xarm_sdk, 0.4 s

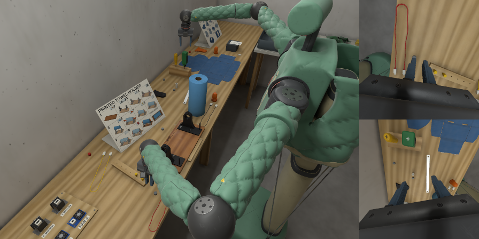R 839 -520 340, 0 0 -100, -93 -36 0, 62. L 554 531 123, 0 17 -99, 100 0 0, 17. Base. Camera 146 1041 1098, 32 -67 -67, -90 -43 -1
right.set_servo_cartesian([839.4, -520.4, 340.2, 179.8, 0.3, -69.0])
right.set_gripper_position(482)
left.set_servo_cartesian([553.6, 531.4, 122.6, -180.0, -9.8, 90.2])
left.set_gripper_position(132)
base.move(0.0, 0.0, 0.0)

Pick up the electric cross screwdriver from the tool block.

right.set_servo_cartesian([877.5, -591.5, 282.0, 179.9, 0.1, -82.4])
left.set_servo_cartesian([553.6, 531.7, 121.9, -180.1, -9.8, 90.3])
